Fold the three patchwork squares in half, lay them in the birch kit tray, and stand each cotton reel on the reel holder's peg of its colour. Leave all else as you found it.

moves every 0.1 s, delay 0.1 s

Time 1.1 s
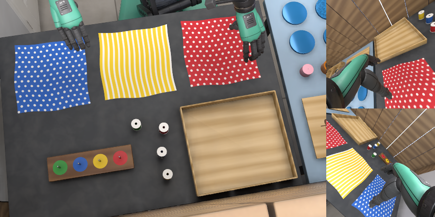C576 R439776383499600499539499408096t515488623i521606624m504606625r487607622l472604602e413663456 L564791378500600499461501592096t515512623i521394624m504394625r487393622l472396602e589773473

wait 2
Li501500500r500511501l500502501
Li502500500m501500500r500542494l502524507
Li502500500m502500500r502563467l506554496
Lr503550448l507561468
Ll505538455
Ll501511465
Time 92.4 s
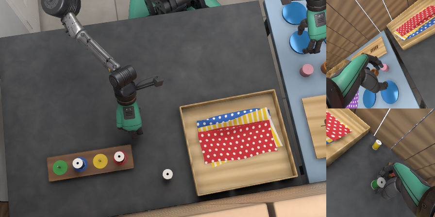C576 R480823319500600500512500401024t515526624i524565626m506565625r490540561l479540555e423784409 L618800384500600500470500596047t515484624i524423625m506423625r490460566l479461559e641771485

R500483501t502518495r500501497l500500498
R500471500i498489497l500500498
R499462499t502519495m500493497l500501498
R492466496500501500500r499501498
R483477491500503500500t502520495m499492497l500501499
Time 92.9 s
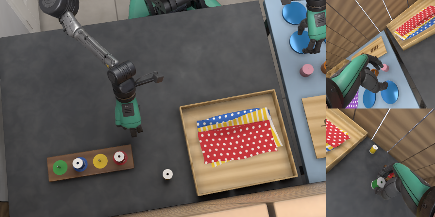C576 R480810319500600500511500401024t515526624i524565626m506565625r490541558l479540552e422779407 L618800384500600500470500596047t515484624i524423625m506423625r490460566l479461559e641771485

R470488482501505500500i498488496r499501499l500501499
R459496475501507500500
R453499472500508500500t502521494r500502499e497491498
R452499472499509500500t502522493i498487496m500491497
R451499472499509500500
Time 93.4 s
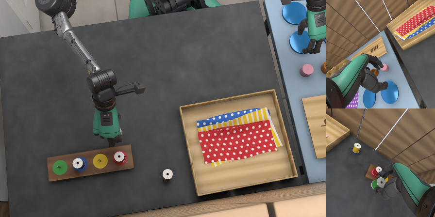C576 R460805307500600500500500400024t515526624i524565625m505565625r490543556l478541551e421775405 L618800384500600500470500596047t515484624i524423625m506423625r490460566l479461559e641771485

R451500472500509500500
R452499471500508501500
R452499470499508501500
R452499470499509501500
R454499472499509501500
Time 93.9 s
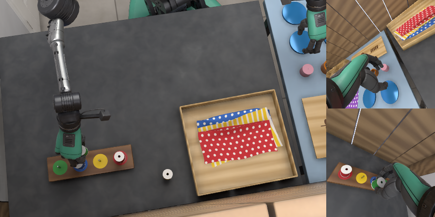C576 R434805292501600501484501401023t515526624i524565626m506565625r490543556l478541551e428772397 L618800384500600500470500596047t515484624i524423625m506423625r490460566l479461559e641771485

R463502478499507501500
R475506485499504501500
R487509492499502501500
R496509497
R500506499
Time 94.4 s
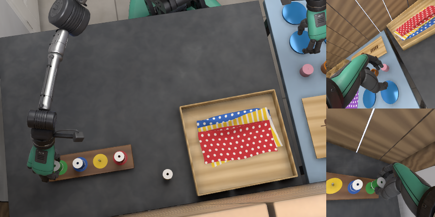C576 R419808283501600500475500403023t515526624i524565626m506565625r490543556l478541551e434770390 L618800384500600500470500596047t515484624i524423625m506423625r490460566l479461559e641771485

hold
hold
hold
R500501501
R499502503
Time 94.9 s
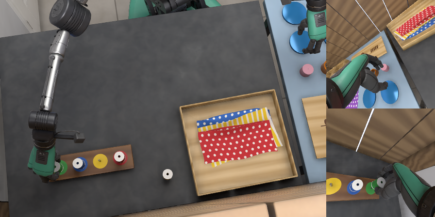C576 R419809283500600500475500403023t515526624i524565626m506565625r490543556l478541551e434770391 L618800384500600500470500596047t515484624i524423625m506423625r490460566l479461559e641771485

R498502504
R497503503
R498503502
R499504501
R499505499
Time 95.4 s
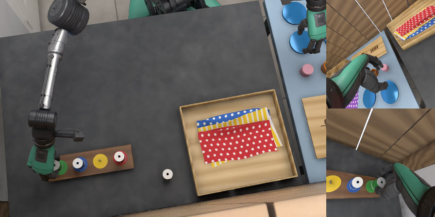C576 R418811285500600500475500403023t515526624i524565626m506565625r490543556l478541551e433771392 L618800384500600500470500596047t515484624i524423625m506423625r490460566l479461559e641771485

R499506499
R499506500
R500505501
R501503500
hold
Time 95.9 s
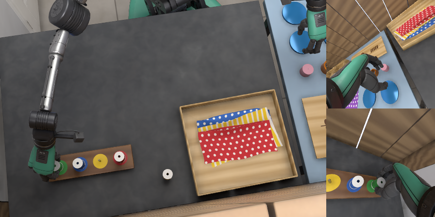C576 R418814284500600500475500403023t515526624i524565626m506565625r490543556l478541551e434772392 L618800384500600500470500596047t515484624i524423625m506423625r490460566l479461559e641771485

hold
hold
R500503501
R500507501t501516496i498490497m500493497
R500511500t500505499i499497499m500498499
R500512500t500499500i500501500m500501500
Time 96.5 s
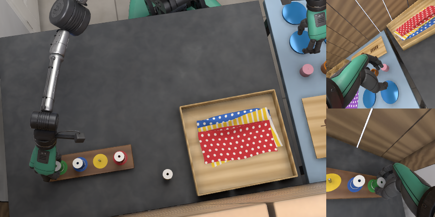C576 R418817284500600500475500403025t515525624i524565626m505565625r490543556l478541551e434773392 L618800384500600500470500596047t515484624i524423625m506423625r490460566l479461559e641771485

R500508500t500499500i500501500
R499503501t500499500i500502500m500502500
R500501501t500498500i500502500m500502500
Rt500495500i500507500m500506500r500499501l500499501
R500500500t500492500i500510500m500510500r500499502l501497503
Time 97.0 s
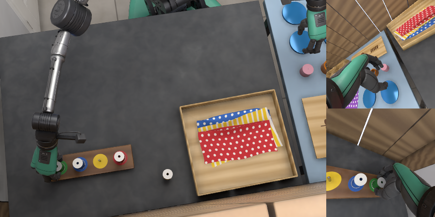C576 R418819285500600500475500403032t514522625i524569626m506569625r490543556l478541551e434774392 L618800384500600500470500596047t515484624i524423625m506423625r490460566l479461559e641771485

Rt500494500r500498506l501498505
Rm501505500r500499504
Rr500497504
R500495500r500499505l500500502
R500488500
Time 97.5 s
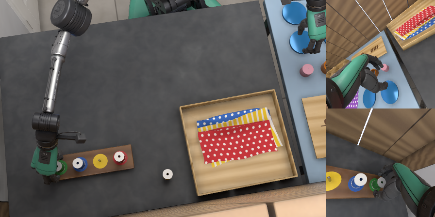C576 R418819284500600500475500403046t514516624i524578626m506577625r490539563l479539556e434774392 L618800384500600500470500596047t515484624i524423625m506423625r490460566l479461559e641771485

R501479500r500501503l500500502
R504470500
R513472499500498500500l500500502
R527483498500495500500
R539493497501493500500
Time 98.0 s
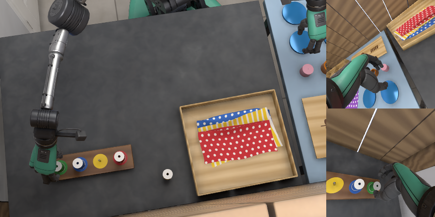C576 R424807284500600499478499402047t514516624i524578626m506577625r490540566l478539559e434771392 L618800384500600500470500596047t515484624i524423625m506423625r490460566l479461559e641771485

R547497497501492500500
R551498497500492500500l501500500
R552498497500492500500
R552497496500492499500
R552498496500491499500
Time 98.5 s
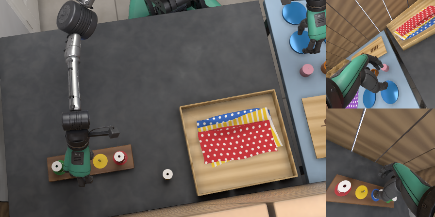C576 R451806282500600500493500400047t514516624i524578626m506577625r490540566l479539559e441775388 L618800384500600500470500596047t515484624i524423625m506423625r490460566l479461559e641771485

R552498496500491500500
R551498496500491500500
R551498497500491500500
R551498497500492500500
R552498496500492499500e524496490
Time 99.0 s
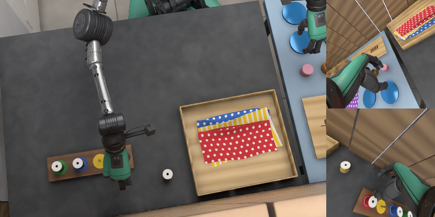C576 R479805280499600500509500400047t514516624i524578626m506577625r490540566l479539559e453776383 L618800384500600500470500596047t515484624i524423625m506423625r490460566l479461559e641771485

R552498496500491499500
R549502496500492500500
R546509497499493500500
R537513498499494500500
R523512498500496500500
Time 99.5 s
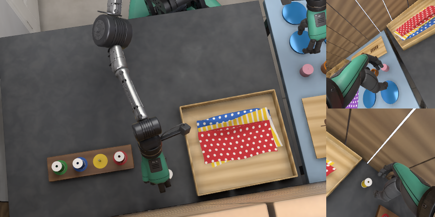C576 R504808278500600500523500403047t514516624i524578626m506577625r490540566l479539559e468774379 L618800384500600500470500596047t515484624i524423625m506423625r490460566l479461559e641772485

R511509499500498500500
R504504500
hold
hold
hold
R497504501
